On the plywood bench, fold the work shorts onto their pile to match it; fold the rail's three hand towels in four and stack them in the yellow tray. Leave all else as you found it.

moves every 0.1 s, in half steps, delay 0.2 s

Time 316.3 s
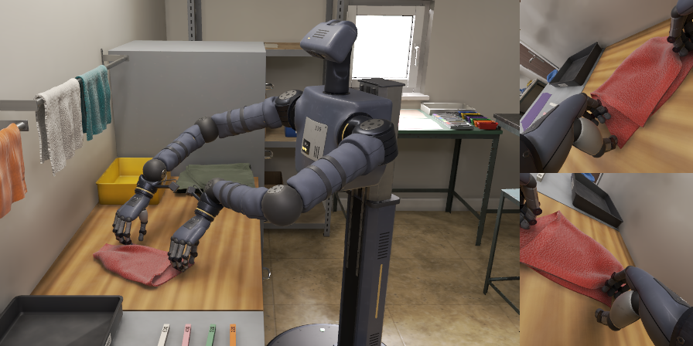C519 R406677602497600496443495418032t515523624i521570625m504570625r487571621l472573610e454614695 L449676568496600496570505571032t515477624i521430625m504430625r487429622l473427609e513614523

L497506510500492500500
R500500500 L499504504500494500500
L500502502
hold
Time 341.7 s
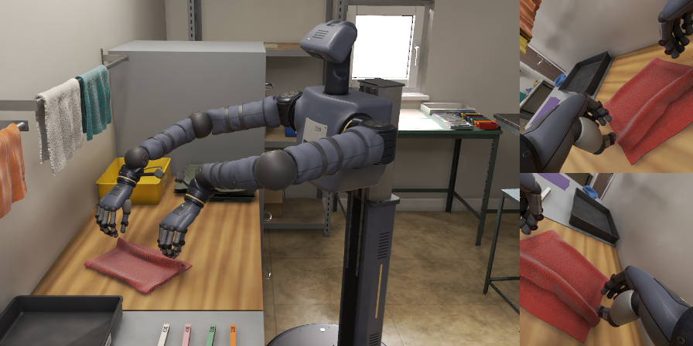C519 R398664590497600494453493412023t515528625i521566625m504566625r487566621l472568610e449607683 L442664561495600495569507572023t515472624i521434625m504434625r487433622l472431609e509592521

Rt500497500i500503500m500504500r500503500l500503500 Lt500503500i500497500m500497500r500497500l500497500
Rr500503500
R500498500
Lm500499500
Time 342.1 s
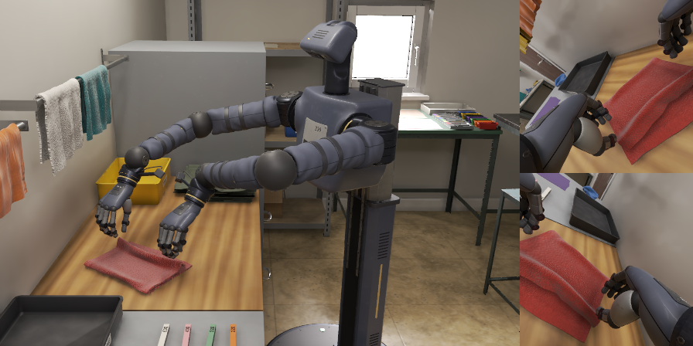C519 R398664590497600494453493412028t515525624i521568625m504569625r487569621l472571610e449606683 L443664561495600495569507572028t515475624i521432625m504431625r487431622l472429609e509592521

Rt500496500i500503500m500503500r500503500l500504500 L500498500t501504500i500497500m500497500r500497500l500497500
R500498500r500503500 L500496500m500497500
R500496502i500504500m500503500r500503500 L500494500t500504500i500496500m500496500r500497500l500496500
R500488502t500496500i500504500m500503500r500504500l500504500 L498490500t500504500i500496500m500496500r500496500l500496500
